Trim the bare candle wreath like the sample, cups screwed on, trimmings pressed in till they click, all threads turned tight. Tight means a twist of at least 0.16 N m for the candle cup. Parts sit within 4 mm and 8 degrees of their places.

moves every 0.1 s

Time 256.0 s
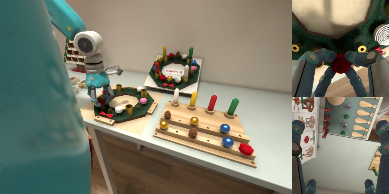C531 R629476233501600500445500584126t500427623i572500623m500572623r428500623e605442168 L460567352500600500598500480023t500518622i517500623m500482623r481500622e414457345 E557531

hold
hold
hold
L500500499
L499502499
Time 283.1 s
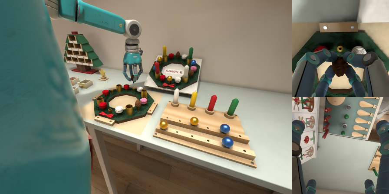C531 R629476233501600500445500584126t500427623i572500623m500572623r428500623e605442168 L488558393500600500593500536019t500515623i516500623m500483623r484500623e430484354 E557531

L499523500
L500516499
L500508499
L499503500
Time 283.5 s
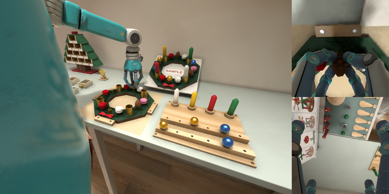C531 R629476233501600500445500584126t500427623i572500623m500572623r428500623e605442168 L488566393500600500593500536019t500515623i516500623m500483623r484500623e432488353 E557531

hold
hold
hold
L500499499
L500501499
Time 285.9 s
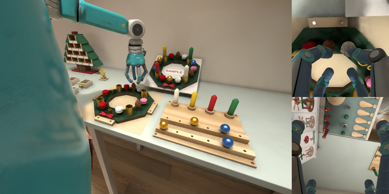C531 R628477233501600500445500583126t500427623i572500623m500572623r428500623e604443167 L492558385500600500593500536037t500525624i524500623m500475624r476500623e429485353 E557531

L530480463
L533485460t500499500
L534489458500501500500
L535491457
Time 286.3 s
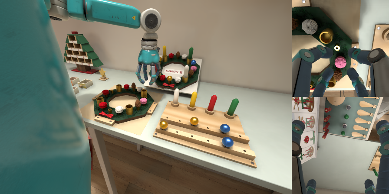C531 R629476233501600500445500584126t500427623i572500623m500572623r428500623e605442168 L508551368500600501594500534036t500524624i524500623m500475624r476500623e436485355 E557531

L535493457
L535494458
L536496458499501500500
L535497457
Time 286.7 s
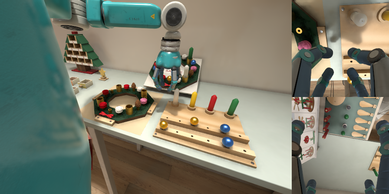C531 R629476233501600500445500584126t500427623i572500623m500572623r428500623e605442168 L524549350500600500594500533036t500524624i524500623m500475624r476500623e449492356 E557531

L535497457
L535498458
L531499462500501500500
L526500468
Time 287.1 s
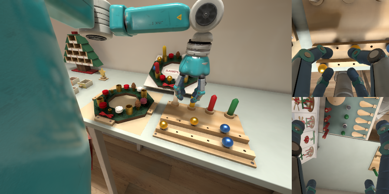C531 R629476233501600500445500584126t500427623i572500623m500572623r428500623e605442168 L537549334500600500595500533036t500524624i524500623m500475624r476500623e467498353 E557531

L519500476
L513500483
L506499491
L501499497
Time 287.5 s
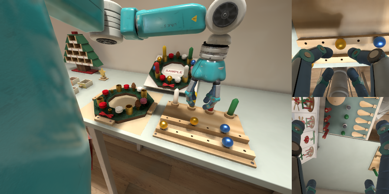C531 R629476233501600500445500584126t500427623i572500623m500572623r428500623e605442168 L543550326500600500595500533036t500524624i524500623m500475624r476500623e475500351 E557531

hold
hold
L499507500
L499517500
L499525500
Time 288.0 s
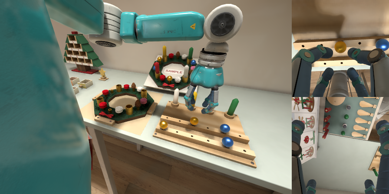C531 R629476233501600500445500584126t500427623i572500623m500572623r428500623e605442168 L543555326500600500595500532036t500524624i524500623m500475624r476500623e474502350 E557531

L499528499
L499526499
L499522499
L500515500
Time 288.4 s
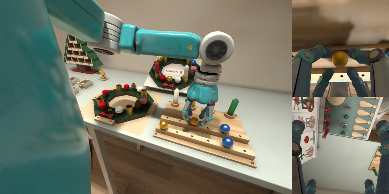C531 R629476233501600500445500584126t500427623i572500623m500572623r428500623e605442168 L543565326500600500595501532036t500524624i524500623m500475624r476500623e474507348 E557531

L499508500
L499503499
L499500499
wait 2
L499498500500499499500t500494500i495500500m500506500r505500500
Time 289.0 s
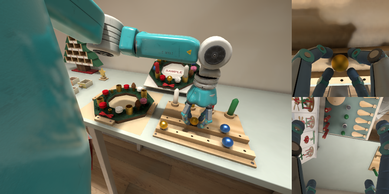C531 R629476233501600500445500584126t500427623i572500623m500572623r428500623e605442168 L543568326500600500595500533036t500524624i524500623m500475624r476500623e474508347 E557531

L499498500500498499500
L500499500500497500500t500494499i495500500m500507499r506500500
L500499499500497500500t500494499i495500500m500507499r506500500
L500498499500497500500t500494500i495500500m500506500r506500500
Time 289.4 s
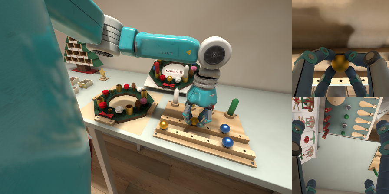C531 R630476233501600500445500584126t500427623i572500623m500572623r428500623e605442168 L543568326500600500593500536023t500518623i519500623m500481624r481500624e474509347 E557531

L499497500t500500499i495500500m500501500r501500500
L499493500500499500500t500496498i495500498m500507497r506500497
L499487499t500491495i488500493m500514492r513500493
L500477499t500487494i482500490m500520489r519500490
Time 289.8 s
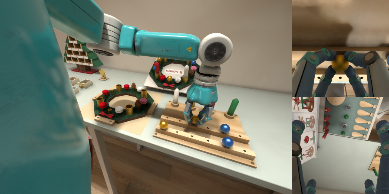C531 R630476233501600500445500584126t500427623i572500623m500572623r428500623e605442168 L543565326500600500592500538021t500517623i517500623m500482624r483500623e473508348 E557531

L497471501t500487493r519500490
L480473505
L463479509
L449487512
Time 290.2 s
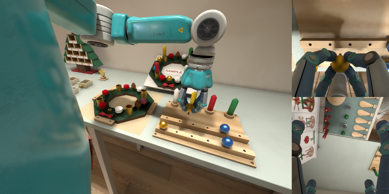C531 R629476233500600500445500584126t500427623i572500623m500572623r428500623e605442168 L535555328500600500592500538020t500516623i517500623m500483623r483500623e466502352 E557531

L441491514
L438493515
L438495515
L439497516
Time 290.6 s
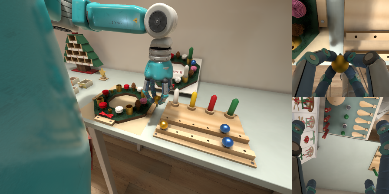C531 R630476233500600500445500584126t500427623i572500623m500572623r428500623e605442168 L509552335500600500592500538020t500516623i517500623m500483623r483500623e439490355 E557531

L439498516
L439498515
L442498515
L449499513
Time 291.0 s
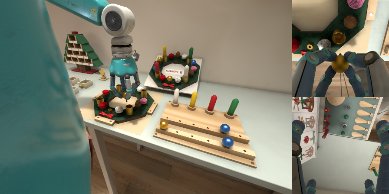C531 R628477233500600500445500583126t500427623i572500623m500572623r428500623e604443167 L481553342500600500592500539020t500516623i517500623m500483623r483500623e416466348 E557531

L459499511500501500500
L470499508
L479500506
L488500503
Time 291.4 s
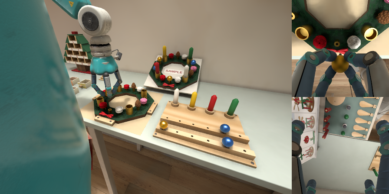C531 R629476233501600500445500584126t500427623i572500623m500572623r428500623e605442168 L469552346500600500593500537020t500516623i517500623m500483623r483500623e416449344 E557531

hold
L500498500501500500500
hold
L500499500
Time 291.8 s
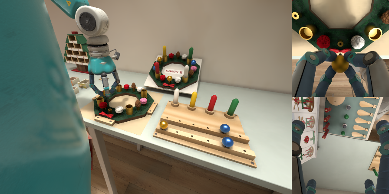C531 R629476233501600500445500584126t500427623i572500623m500572623r428500623e605442168 L468552347500600500593500537020t500516623i517500623m500483623r483500623e416447343 E557531

L499501500
L499510499
L500519499
L500523500
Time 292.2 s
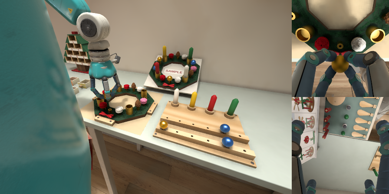C531 R629476233501600500445500584126t500427623i572500623m500572623r428500623e605442168 L468557347500600500593500537020t500516623i517500623m500483623r483500623e415453345 E557531

L499523500
L499516499
L499508499
L499503499
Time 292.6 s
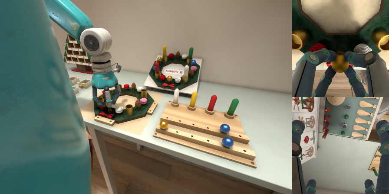C531 R628477233501600500445500583126t500427623i572500623m500572623r428500623e604443167 L466565345500600500592500538020t500516623i517500623m500483623r483500623e413462345 E557531

hold
L500499500
hold
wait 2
L500499500
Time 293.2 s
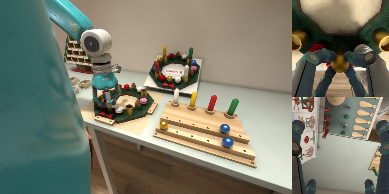C531 R629476233501600500445500584126t500427623i572500623m500572623r428500623e605442168 L468565347500600500593500537020t500516623i517500623m500483623r483500623e414462346 E557531

L500501500
L499503500
L499504500
L499504500
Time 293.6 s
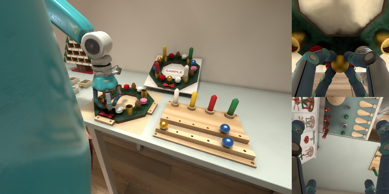C531 R629476233501600500445500584126t500427623i572500623m500572623r428500623e605442168 L468567347500600500593500537020t500516623i517500623m500483623r483500623e414464347 E557531

L499503499
L500503499
L500504499
L499504500
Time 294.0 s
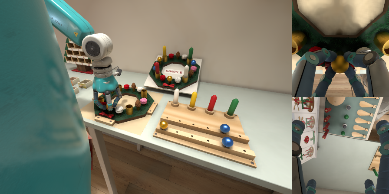C531 R629477235501600500444500583126t500427623i572500623m500572623r428500623e605444169 L467569347500600501592499538020t500516623i517500623m500483623r484500623e413467346 E557531

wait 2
L499502500t500494497i491500496m500510496r509500496
L499500500t500500501i499500500m500501500r501500500
L499499500t500501500i501500500m500499500r499500500
L500497500t500502500i503500500m500498500r498500500
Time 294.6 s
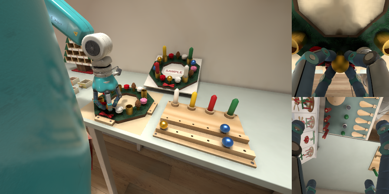C531 R630476233501600500445500584126t500427623i572500623m500572623r428500623e605442168 L468568347500600500593500537023t500518623i518500623m500482624r482500623e414465347 E557531

L500493499t500503499i504500499m500497499r497500499
L500487499t500506500i506500500m500494500r494500500
L504480498t500505500m500495500
L511476497
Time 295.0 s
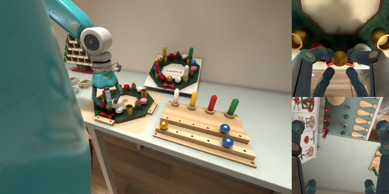C531 R628477233501600500445500583126t500427623i572500623m500572623r428500623e604443167 L467563345500600500593499538033t500523623i523500623m500477623r477500623e413461345 E557531

L523477493
L535480489499499500500
L545483486
L552486485
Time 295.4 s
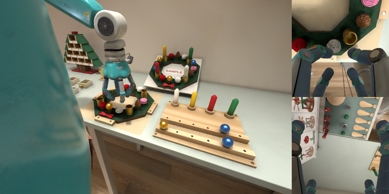C531 R629476233501600500445500584126t500427623i572500623m500572623r428500623e605442168 L480555343500600500592500538035t500524623i524500623m500475623r475500623e418468349 E557531

L555489484
L556492483500499500500
L555493483
L555494483
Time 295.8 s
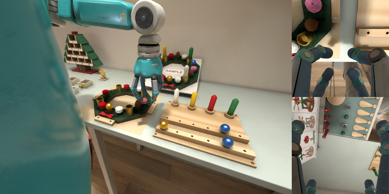C531 R629476233501600500445500584126t500427623i572500623m500572623r428500623e605442168 L508550335500600500592500539035t500524623i525500623m500475623r475500623e438491354 E557531

L555496483
L556497483
L555497483500499500500
L555497483
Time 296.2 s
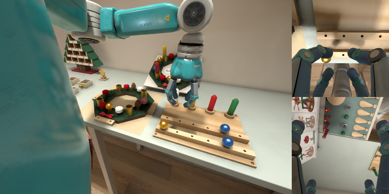C531 R630476233501600500445500584126t500427623i572500623m500572623r428500623e605442168 L532549327500600500592500539035t500524623i525500623m500475623r475500623e464501353 E557531

L554498483
L552499484
L545500486
L536500489
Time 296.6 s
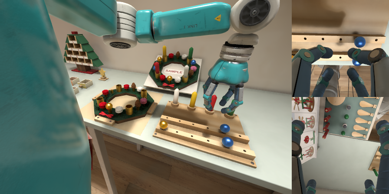C531 R630476233501600500445500584126t500427623i572500623m500572623r428500623e605442168 L555549320499600500592501540035t500524623i525500623m500475623r475500623e487503345 E557531

L527499492501499499500
L518499494
L508499496
L502499499
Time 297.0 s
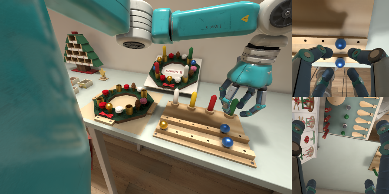C531 R630476233501600500445500584126t500427623i572500623m500572623r428500623e605442168 L564549317500600500591500540035t500524623i525500623m500475623r475500623e495502341 E557531

L499499500
hold
hold
hold
L499507500
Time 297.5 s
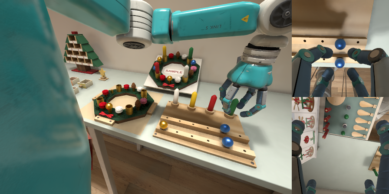C531 R629476233501600500445500584126t500427623i572500623m500572623r428500623e605442168 L564550318500600500591500540035t500524623i525500623m500475623r475500623e495502341 E557531

L499517500
L499525499
L499528499
L499526499
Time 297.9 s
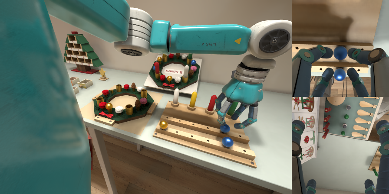C531 R629476233501600500445500584126t500427623i572500623m500572623r428500623e605442168 L564561318500600500591500540035t500524623i525500623m500475623r475500623e494506339 E557531

L499522499
L499515500
L500508500
hold
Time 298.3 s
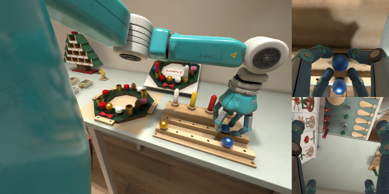C531 R629476233501600500445500584126t500427623i572500623m500572623r428500623e605442168 L564568318500600500591500540035t500524623i525500623m500475623r475500623e494509337 E557531

L499500499
hold
hold
L499498499500499500500t500496500i496500500m500505500r505500500
L499498499500498500500t500495500i495500500
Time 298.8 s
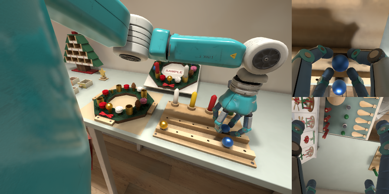C531 R630476233501600500445500584126t500427623i572500623m500572623r428500623e605442168 L564568317500600500591500541032t500522623i523500623m500477623r477500623e494509337 E557531

L499498500500497500500t500495500i495500500m500505500r506500500
L500499500500497500500t500495500i495500500m500506500r506500500
L500499499500497500500t500495500i495500500m500506500r506500500
L499497499500497500500t500499500i495500500m500501500r506500500
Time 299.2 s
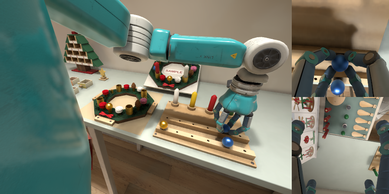C531 R630476233501600500445500584126t500427623i572500623m500572623r428500623e605442168 L564568317500600500589500545023t500518624i519500624m500481624r482500624e494510337 E557531

L499493499t500497498i495500498m500506497r506500497
L499487500t500492496i489500494m500513493r512500493
L499478500t500488494i483500490m500519490r518500489
L497472502t500488494i482500490r518500490
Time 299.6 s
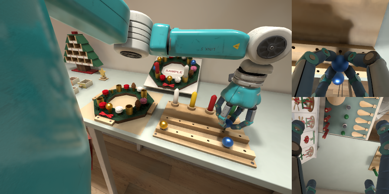C531 R629476233501600500445500584126t500427623i572500623m500572623r428500623e605442168 L564562317500600500589500546021t500517623i517500623m500483623r483500623e494508338 E557531

L486474511500499500500t500488494i483500491
L474479521500497500500
L464485529500496500500
L459491532499496500500
